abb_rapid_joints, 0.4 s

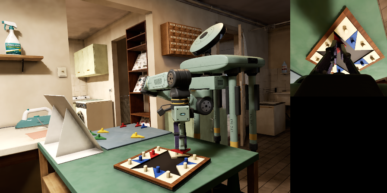R joints 18 111 -86 92 -69 93 109, 681 267 64, 0 0 -100, 56 83 0, 9. Torso joints 580. Base. Camera 1194 773 294, -58 -81 -6, -81 58 -5
MoveAbsJ [17.9,110.8,-86.0,91.8,-69.3,93.3,109.5], vmax, fine, tool0;
g_MoveTo 8.6;
Set_torso [579.8];
Set_base [0.0,0.0,0.0];

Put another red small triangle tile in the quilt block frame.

MoveAbsJ [18.1,109.5,-86.9,92.9,-70.6,92.2,107.5], vmax, fine, tool0;
g_MoveTo 0.0;
Set_base [0.2,-0.2,0.0];
